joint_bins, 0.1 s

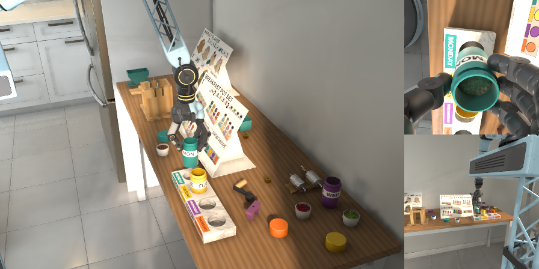R joints 10 60 -2 101 6 18 -12, 689 -131 176, 1 0 -100, 100 -10 1, 52, tips 0 -34 175, 30 27 177, 0 41 179, -30 28 177. Torso joints 875. Base. Camera 144 -1331 969, 39 78 -50, 89 -46 -3

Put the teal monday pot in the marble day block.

128 128 128 128 128 128 128 62 128 128 128 128 128 128 128 128 128 128 128 128 128 128 128 128
